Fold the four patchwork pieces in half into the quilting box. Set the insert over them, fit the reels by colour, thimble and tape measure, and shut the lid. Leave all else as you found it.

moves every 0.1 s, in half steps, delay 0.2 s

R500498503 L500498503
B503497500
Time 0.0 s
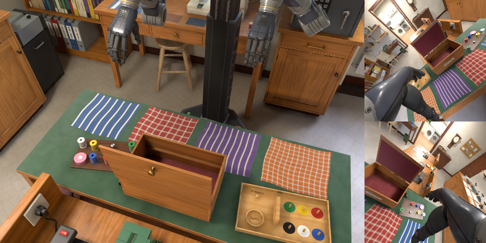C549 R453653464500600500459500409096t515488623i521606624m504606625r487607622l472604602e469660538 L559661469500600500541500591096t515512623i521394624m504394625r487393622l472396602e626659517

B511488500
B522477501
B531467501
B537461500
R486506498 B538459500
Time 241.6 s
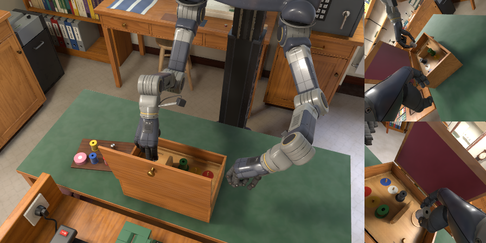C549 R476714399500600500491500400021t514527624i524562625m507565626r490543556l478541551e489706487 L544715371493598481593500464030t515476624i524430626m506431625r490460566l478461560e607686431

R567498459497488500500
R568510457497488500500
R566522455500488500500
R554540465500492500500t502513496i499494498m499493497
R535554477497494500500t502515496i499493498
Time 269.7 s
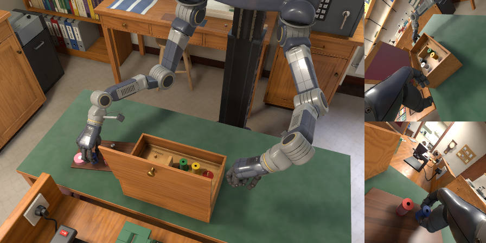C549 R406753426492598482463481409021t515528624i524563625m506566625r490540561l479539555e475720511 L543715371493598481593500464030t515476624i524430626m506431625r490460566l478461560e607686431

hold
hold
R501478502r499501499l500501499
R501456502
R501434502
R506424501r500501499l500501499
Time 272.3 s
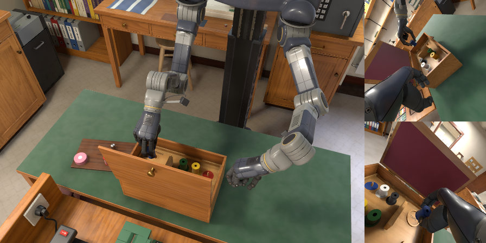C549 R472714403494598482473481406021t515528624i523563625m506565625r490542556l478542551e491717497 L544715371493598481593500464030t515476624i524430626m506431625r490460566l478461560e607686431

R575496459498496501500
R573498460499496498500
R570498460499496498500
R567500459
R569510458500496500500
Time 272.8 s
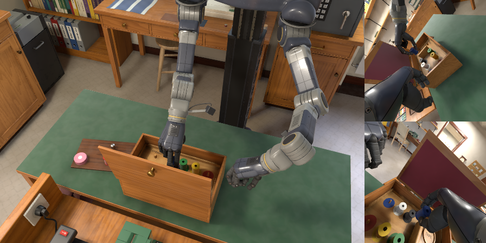C549 R492714392495598482476481405021t515528624i523563625m506565625r490542556l478542551e498713490 L544715371493598481593500464030t515476624i524430626m506431625r490460566l478461560e607686431

R568522457
R554540465497498500500
R535554477497498500500t499513496r500501500
R517556489
R504546499
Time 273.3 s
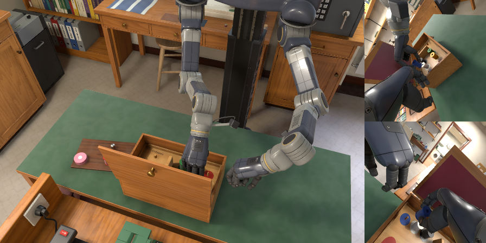C549 R510719380495598482478481404021t515528624i523563625m506565625r490542556l478542551e505707485 L544715371493598481593500464030t515476624i524430626m506431625r490460566l478461560e607686431

R500528503
hold
hold
Rt502513497m500492497
hold
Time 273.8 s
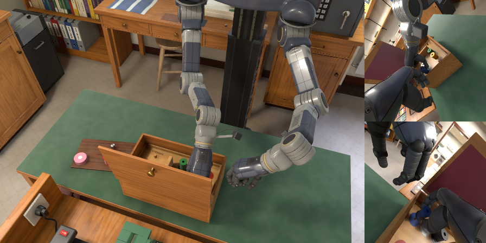C549 R513729378495598481479481404021t513528624i523563625m506566625r490543556l478542551e506709486 L544715371493598481593500464030t515476624i524430626m506431625r490460566l478461560e607686431

hold
R497498505
hold
hold
R497496502
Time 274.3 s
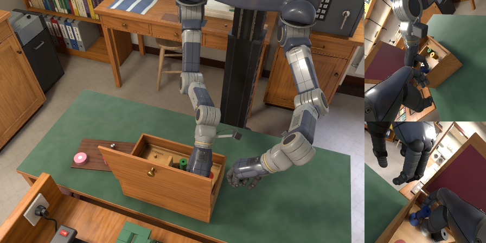C549 R513729378495598481479481404021t514528624i523563625m506565625r490543556l478542551e506709486 L544715371493598481593500464030t515476624i524430626m506431625r490460566l478461560e607686431

hold
hold
R500500503
R501502504
R501504504
hold
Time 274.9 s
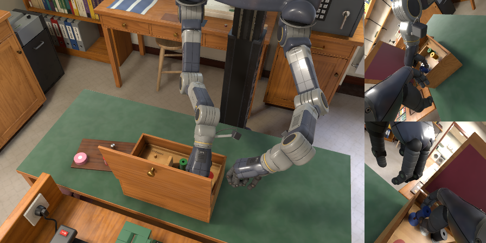C549 R512729378495598481479481404021t514528624i523563625m506565625r490543556l478542551e506709486 L544715371493598481593500464030t515476624i524430626m506431625r490460566l478461560e607686431

R500504503
R500506503
R500508503
R500508503
R500508503
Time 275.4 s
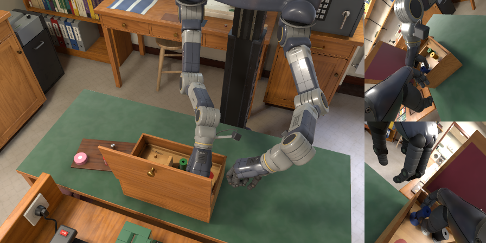C549 R513730378495598481479481404021t514528624i523563625m506565625r490543556l478542551e506710487 L544715371493598481593500464030t515476624i524430626m506431625r490460566l478461560e607686431

R498508504
R498506504
R498506504
R500506503
R500508503
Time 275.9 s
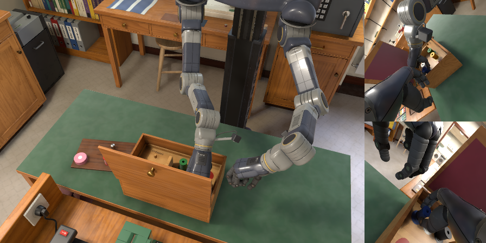C549 R513733378495598481479481404021t514528624i523563625m506565625r490543556l478542551e506710488 L544715371493598481593500464030t515476624i524430626m506431625r490460566l478461560e607686431

R500508503
R500506503
R498506501
R498506501
R498504504
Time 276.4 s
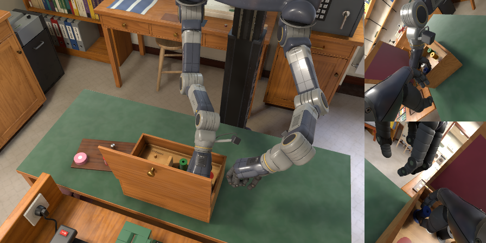C549 R513735378495598481479481404021t514528624i523563625m506565625r490543556l478542551e506711488 L544715371493598481593500464030t515476624i524430626m506431625r490460566l478461560e607686431

hold
hold
hold
Rt501507499i500498500m500496499
Rt500499500i500499500m500499500
Rt500498500i500501500m500501500
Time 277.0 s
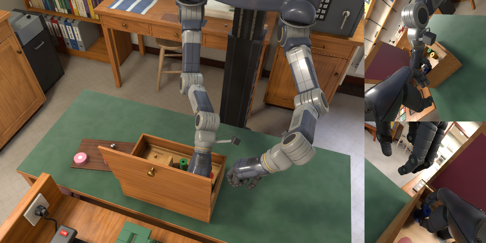C549 R513736378495598481479480404021t514528624i523563625m506565625r490543556l478542551e506711488 L544715371493598481593500464030t515476624i524430626m506431625r490460566l478461560e607686431

Rt500497500i500503500m500503500
R500502503t500497500i500504500m500504500
hold
Rt500499500i500504500r500498502l500499501
Rt501500500r500499504l501498505
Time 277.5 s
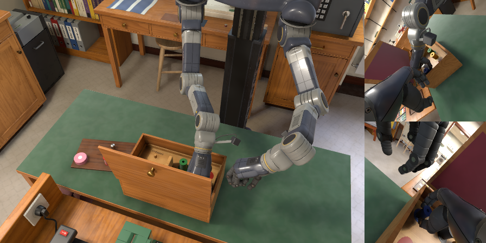C549 R513737378495598481479481404028t514525624i524566626m506569626r490543556l478542551e506711488 L544715371493598481593500464030t515476624i524430626m506431625r490460566l478461560e607686431

Rl500499503
Rr500499506l501499505
Rl500499504
Rr500499505
Rr500500502l500499502
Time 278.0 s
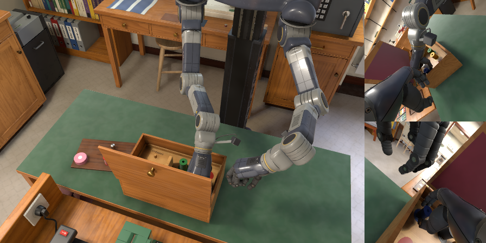C549 R513736378495598481479481404032t515524624i524570626m506570626r490541561l478540555e506711488 L544715371493598481593500464030t515476624i524430626m506431625r490460566l478461560e607686431

R498488504r500500502
R498468504l501500501
R497450502
R494438505
R478438517502500499500
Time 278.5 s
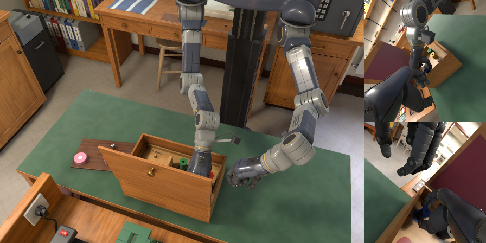C549 R513734378495598481479481404032t515524624i524570626m506570626r490540566l478539559e506711488 L544715371493598481593500464030t515476624i524430626m506431625r490460566l478461560e607686431

R453444534504502499500
R435460547
R428478547502502499500
R427490543503502498500
R427496540504502499500
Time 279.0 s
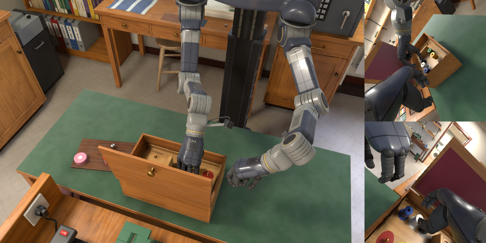C549 R504719384495598483478482404032t515524624i524570626m506570626r490540566l479539559e502710487 L544715371493598481593500464030t515476624i524430626m506431625r490460566l478461560e607686431

R426500538504502499500
R425500537504502499500
R423498538
R421498539503502500500
R420500541503504500500
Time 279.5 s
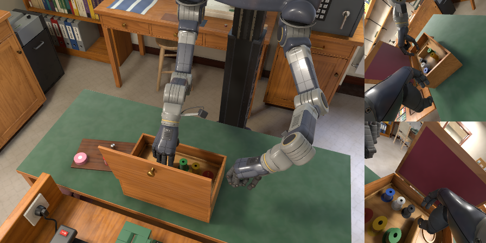C549 R482718395496599486476486404032t515524624i524570626m506570626r490540566l479539559e493715493 L544715371493598481593500464030t515476624i524430626m506431625r490460566l478461560e607686431

R421500539503504498500
R423500538503502498500
R423498538503502500500
R423500538503502500500
R427500537
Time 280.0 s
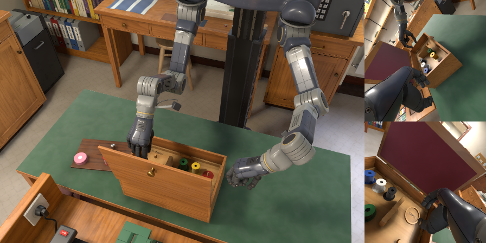C549 R462718404497599488474488404032t515524624i524570626m506570626r490540566l479539559e487716496 L544715371493598481593500464030t515476624i524430626m506431625r490460566l478461560e607686431

R429500536503502498500
R433500535504504499500
R435508534504504499500
R436522535506504498500
R440538534507506499500
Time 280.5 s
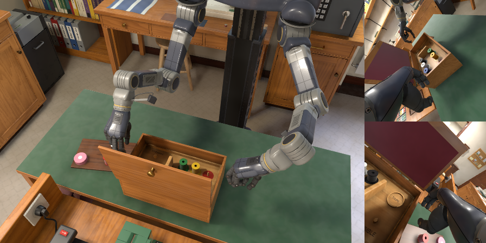C549 R442719414498600491472491405032t515524624i524570626m506570626r490540566l479539559e480714499 L544715371493598481593500464030t515476624i524430626m506431625r490460566l478461560e607686431

R444552532507506499500
R448562528506504498500
R453566524506504498500
R462560517504504499500
R473548508
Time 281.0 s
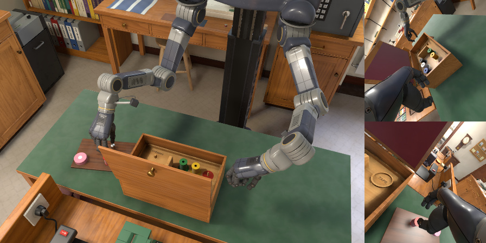C549 R425732423500600498467498406032t515524624i524570626m506570626r490540566l479539559e475715504 L543715371493598481593500464030t515476624i524430626m506431625r490460566l478461560e607686431

R487530503
hold
hold
hold
R501498502
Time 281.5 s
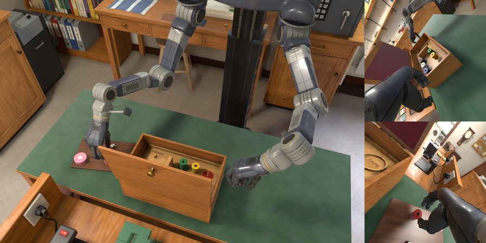C549 R420742424500600500466500406032t515524624i524570626m506570626r490540566l479539559e474716505 L543715371493598481593500464030t515476624i524430626m506431625r490460566l478461560e607686431

hold
hold
R503498500
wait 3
R501504502t500494501i500506500m500506500
R501510502
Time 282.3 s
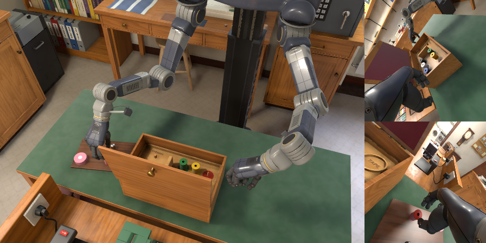C549 R420741424500600500466499406032t515524624i524570626m506570626r490540566l479539559e474716505 L543715371493598481593500464030t515476624i524430626m506431625r490460566l478461560e607686431

R502518503502500499500t500495500
R502522503
R502524503
R502524503500502500500
R502524503
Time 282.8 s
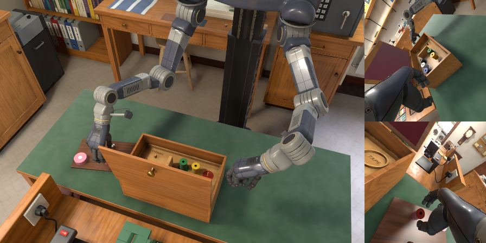C549 R420747424500600500466500406043t515518624i524576626m506576626r490540566l479539559e475717506 L543715371493598481593500464030t515476624i524430626m506431625r490460566l478461560e607686431

R501522502
R503518500
R503512500
R501506502
hold
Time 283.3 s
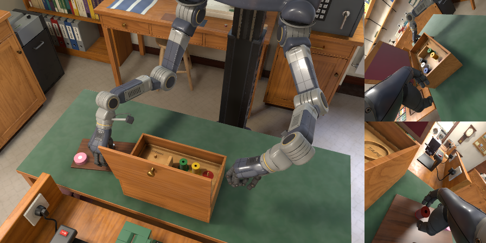C549 R421752424500600500465501406043t515518624i524576626m506576626r490540566l479539559e476718506 L543715371493598481593500464030t515476624i524430626m506431625r490460566l478461560e607686431

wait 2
Rt500509500i500491500m500491500
Rt500512500i500487500m500487500
Rt500512500i500487500m500487500
Rt500506500i500494500m500494499
Rt501501499i500499499
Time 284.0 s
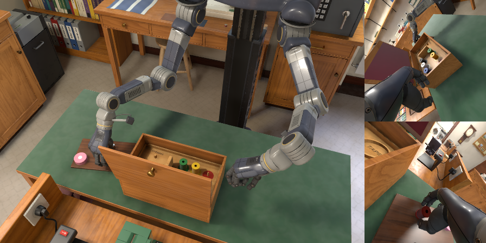C549 R421753424500600500465500406029t515525624i524569626m506569626r490540566l479539559e476719507 L543715371493598481593500464030t515476624i524430626m506431625r490460566l478461560e607686431

Rt501507498i499497499m500495498r500500498l500500499
Rt501513496i499495498m500493497r500500497l500500497
Rt501515496i499494498
Rt500509498i499497499m500495498r500500497l501500497
Rr500500497l501501498
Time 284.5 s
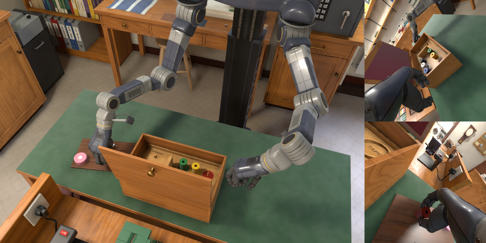C549 R421753424500600500465500406022t515527624i524563625m506565626r490540565l479539558e476719507 L543715371493598481593500464030t515476624i524430626m506431625r490460566l478461560e607686431

Rl501501498
Rr500500497l500500498
hold
Rr500500497l500500498
hold
hold
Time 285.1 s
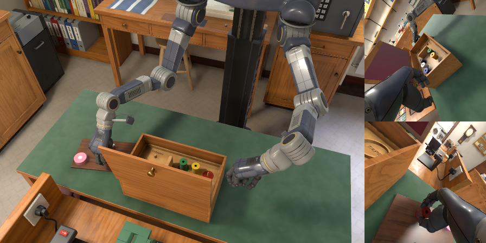C549 R421753424500600500465500406022t515527624i523563625m507565626r491540559l479540553e476719507 L543715371493598481593500464030t515476624i524430626m506431625r490460566l478461560e607686431

R501478502i500497499r499501499l500501499
R501456502
R501436502
R502426503t499509498r500501499l500501499
R512418503500498500500
R527420504500496500500
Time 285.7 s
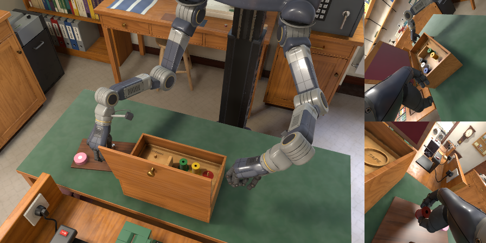C549 R421742424500600500465500406022t515528624i524563625m507565626r490541557l478541552e475716504 L543715371493598481593500464030t515476624i524430626m506431625r490460566l478461560e607686431

R545420505500496500500t500509498r500502499
R560424508502496499500t501510497m499494497
R569434507502496499500t501512497i499496499m499493497
R574448503500496500500t501513496i499495499
R573466496500496500500
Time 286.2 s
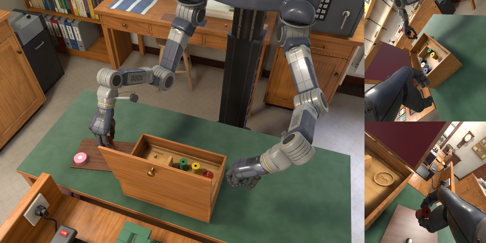C549 R431721425500600500468500405022t514528624i524563625m506565625r490543556l478542551e476714501 L543715371493598481593500464030t515476624i524430626m506431625r490460566l478461560e607686431

R569482491502496499500
R570490488502496499500m500492497
R573494486500496500500t500508498i500497499m500494498
R576494483500496500500
R580494482502496499500
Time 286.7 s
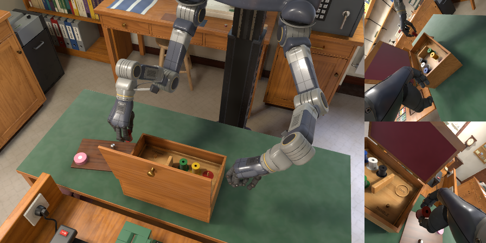C549 R449715424500600501471501404021t515528624i524563625m506565625r490543556l478542551e480715499 L544715371493598481593500464030t515476624i524430626m506431625r490460566l478461560e607686431

R585496479502496499500
R585496476499496498500
R585496476499496498500
R587496474500496500500
R586496473500496500500
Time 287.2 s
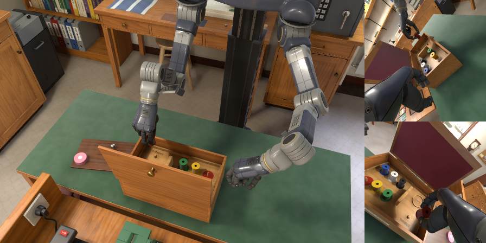C549 R471714418500600501474501403022t514528624i524563625m506565625r490543556l478542551e488716497 L544715371493598481593500464030t515476624i524430626m506431625r490460566l478461560e607686431

R586496473500496500500
R583496473499496498500
R582498471497496500500
R577498472498496501500
R574500472500496500500
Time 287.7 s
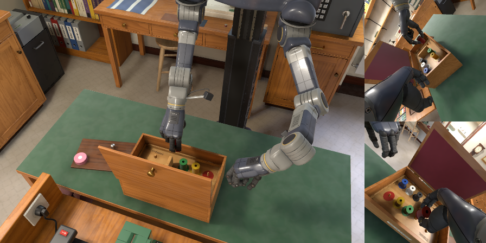C549 R497713409500600501478501402022t514528624i524563625m506565625r490543556l478542551e498713491 L544715371493598481593500464030t515476624i524430626m506431625r490460566l478461560e607686431

R571510464500496500500
R567524459
R552542466499498498500
R535554477499498498500t500511498i499496499
R515554490t501512497i499495499m500493498
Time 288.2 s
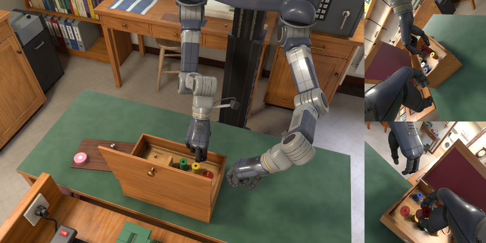C549 R515716400500600501481501402022t514528624i524563625m506565625r490543556l478542551e505710487 L544715371493598481593500464030t515476624i524430626m506431625r490460566l478461560e607686431

R504546499t501513497
R500526503t500510498i499496499
Rt500508498i499497499m500494498
hold
Ri500497499
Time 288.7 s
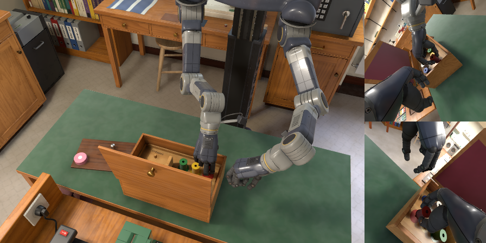C549 R520729396500600501482501402021t514528624i524563625m506565626r490543556l478542551e507712489 L544715371493598481593500464030t515476624i524430626m506431625r490460566l478461560e607686431

hold
hold
R498498504
R497498505
hold
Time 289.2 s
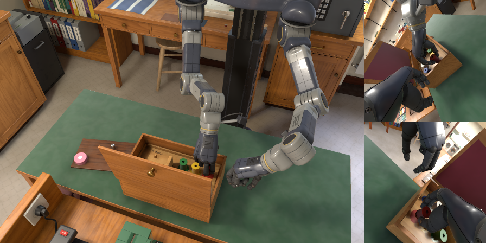C549 R520728396500600501482501402022t514528624i524563625m506565626r490543556l478542551e507713489 L544715371493598481593500464030t515476624i524430626m506431625r490460566l478461560e607686431

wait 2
R498500501
R498502501
R498504501
R498504504
R498504504
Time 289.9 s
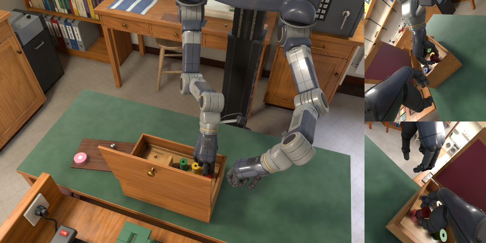C549 R520729396500600501482501402022t514528624i524563625m506565626r490543556l478542551e506713490 L544715371493598481593500464030t515476624i524430626m506431625r490460566l478461560e607686431

R498506504
R500508503
R500508503
R500508503
R500508503
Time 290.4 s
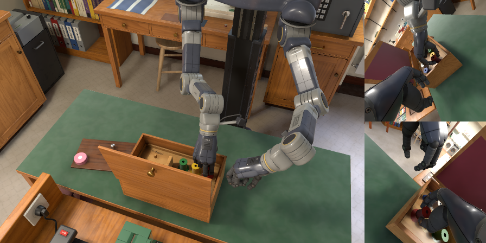C549 R519731396500600501482501402022t514528624i524563625m506565626r490543556l478542551e506714491 L544715371493598481593500464030t515476624i524430626m506431625r490460566l478461560e607686431

R500506503
R500506503
R500508503
R498508504
R498506504
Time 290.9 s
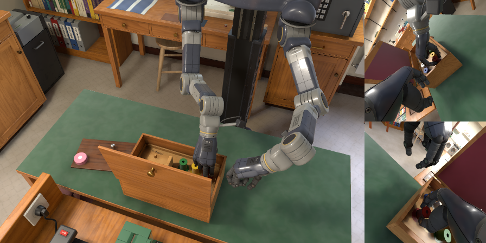C549 R520733396500600501482501402022t514528624i524563625m506565626r490543556l478542551e506714491 L544715371493598481593500464030t515476624i524430626m506431625r490460566l478461560e607686431

R498506501
R498508501
R500508503
R498506504
hold
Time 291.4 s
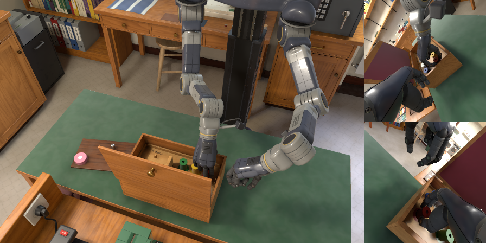C549 R519735396500600501482501402022t514528624i524563625m506565626r490543556l478542551e506715492 L544715371493598481593500464030t515476624i524430626m506431625r490460566l478461560e607686431

Rt501510497
Rt501512497i499496499m500493497
Rt501513497m500492497
Rt501507499i499498500m500496499
Rt500499500i501500500m500500501
Rt500498500i500502500m500502500
Rt500497500i500503500m500503500
Rt500497500i500504500m500504500
R500498503t500497500
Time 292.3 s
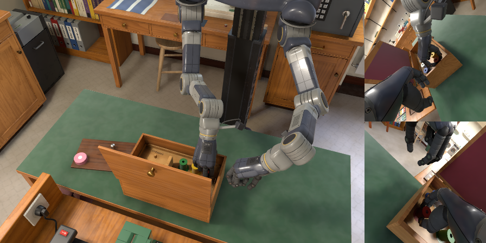C549 R519736396500600500482501402024t514526624i524564625m506566626r490543556l478542551e506715492 L544715371493598481593500464030t515476624i524430626m506431625r490460566l478461560e607686431

Rt500499500i500504500m500503500r500499502l500499501
Rr500498506l501498505
R500498503t501500500i500503500m500501499r500498504l500499504
Rr500497504l500499503
Ri500501500r500498504l500500502
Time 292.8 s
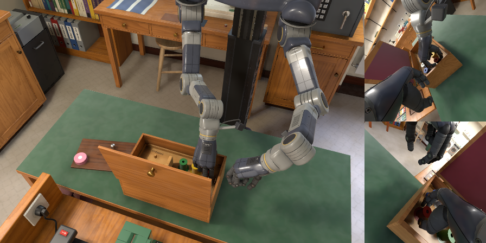C549 R519736397500600501482501402032t514523624i524570625m506571626r490541560l479540554e506715492 L544715371493598481593500464030t515476624i524430626m506431625r490460566l478461560e607686431

hold
hold
R500478503r500501502l500500502
R498456504
R494440505498498501500
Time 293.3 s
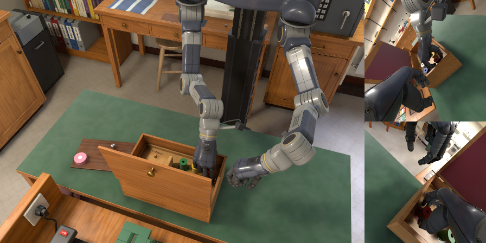C549 R519736397500600501482501402033t515523624i524571625m506571625r490539564l478540557e506716492 L544715371493598481593500464030t515476624i524430626m506431625r490460566l478461560e607686431

R486436511l501500501
R460440527500498500500
R435452541500496500500
R422470544l500499501
R421486542500496500500
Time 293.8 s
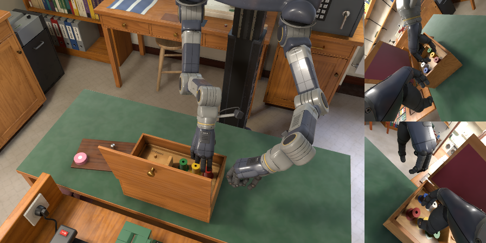C549 R515722399500600500483500401033t515523624i524571625m506571625r490540566l479540559e505712489 L544715371493598481593500464030t515476624i524430626m506431625r490460566l478461560e607686431

R421496539
R420500538502498499500
R419500536502496499500
R419500539500496500500
R417500540
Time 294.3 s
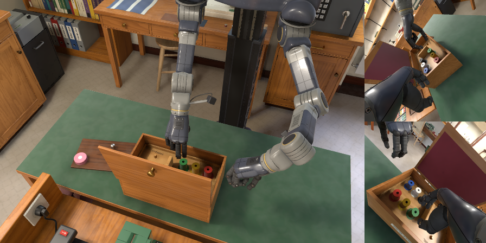C549 R492718410500600500486500401033t515523624i524571625m506571625r490540566l479539560e494717496 L544715371493598481593500464030t515476624i524430626m506431625r490460566l478461560e607686431

R416500539500498500500
R417500537500496500500
R417500537500496500500
R420500538
R422500536501498502500
